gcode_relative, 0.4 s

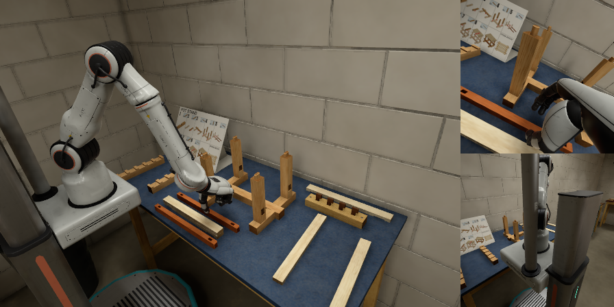R 412 -246 69, 0 21 -98, 100 1 0, 48, tips 22 32 176, 34 101 178, 9 102 178, -14 57 94, -30 55 85. Base. Camera -157 -984 804, 61 64 -47, 68 -72 -10

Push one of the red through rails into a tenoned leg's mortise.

G91 G1 X0.0 Y0.0 Z0.0 A0.0 B0.0 C0.0 S39.8
M100 (thumb) 0.0 2.9 1.0
M100 (index) 0.1 -6.5 0.0
M100 (middle) 0.0 -4.0 1.0
